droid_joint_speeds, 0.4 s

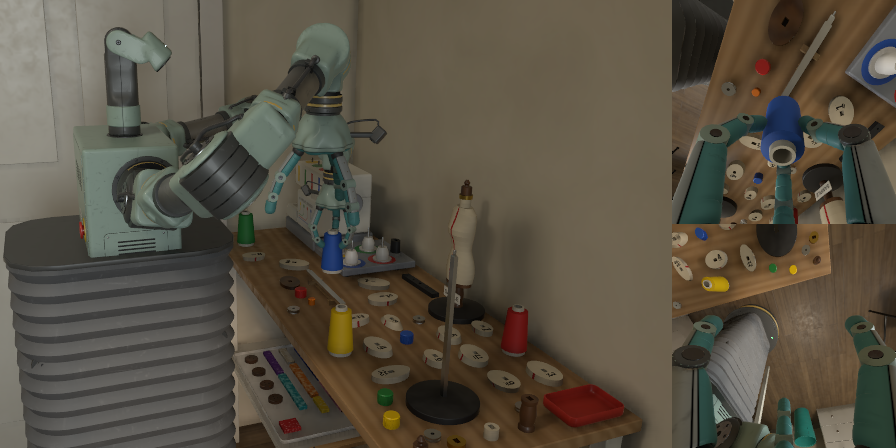R joints 171 74 -129 115 -125 160 -73, 278 -420 397, 0 0 -100, -71 -71 0, 142, tips 0 -82 147, 71 41 147, -71 41 147. L joints 101 21 -103 92 -109 96 100, 514 74 153, -1 0 -100, 50 86 -1, 40, tips 0 27 146, 25 -15 146, -24 -14 146. Torso joints 308. Base. Camera -129 -1416 696, 38 88 -29, 92 -39 3

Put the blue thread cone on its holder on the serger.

[0.00, 0.00, -0.01, 0.00, 0.00, 0.00, 0.00, 0.00, 0.000, 0.000, 0.000, 0.000, 0.000, 0.000, 0.000, 0.000, 0.000, 0.06, 0.12, -0.13, -0.60, 0.11, 0.09, -0.78, 0.83, 0.000, 0.000, 0.000, 0.000, 0.000, 0.000, 0.000, 0.000, 0.000, 0.000, 0.000, 0.000, 0.000]
